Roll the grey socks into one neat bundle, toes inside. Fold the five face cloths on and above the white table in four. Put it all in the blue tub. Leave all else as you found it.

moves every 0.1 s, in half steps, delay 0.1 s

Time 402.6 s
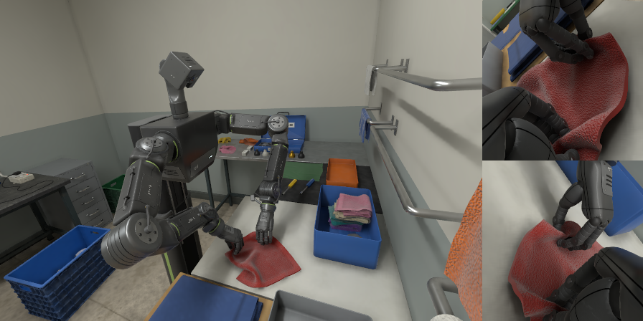C522 R481653415500600500600500510002t514528606i521541605m504545606r489539603l477540592e434578347 L508657427500600498539502592009t514469602i518448604m504447604r489449602l477448592e537562498

Ll500502500
Lm500501501r500502500l500502500
Lr500502500
Lt500503500l500502500
Lt500501500i500501500m500502500
Lt500495499i500504499m500503499r500501500
R501500504 Lt501488496i500507498m500504498
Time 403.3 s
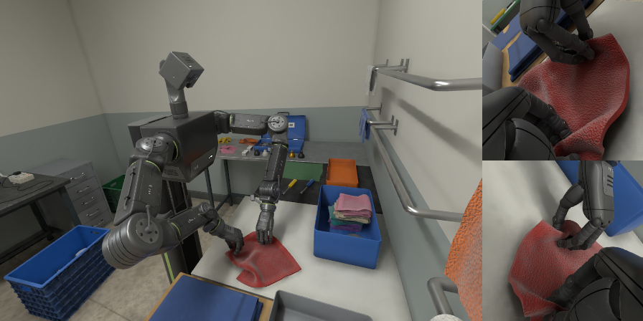C522 R481653415500600500600500510002t514528606i521541605m504545606r489539603l477540592e434578347 L508657427500600498539502592011t513472603i518449605m504449605r489453602l477452592e537562498

Lt501486495i500508497m500504498
R502500506 Lm500504499r500501500l500501500
Li499506498
R501498504
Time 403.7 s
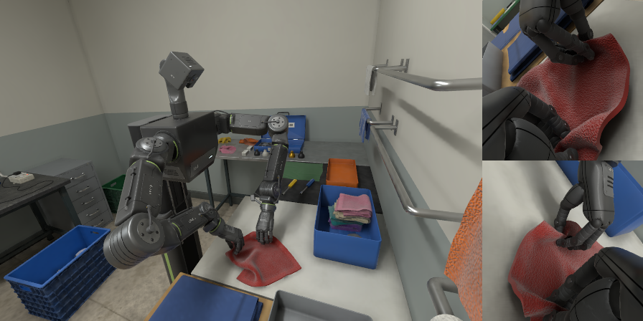C522 R481653415500600500600500510002t514528606i521541605m504545606r489539603l477540592e435578347 L508657427500600498539502592003t513467602i518452604m504451604r489454602l477452592e537562498

R503498503 Lt501490496r500501500
R503498503 Li500507498m500504499l500501500
Lt501489496
hold
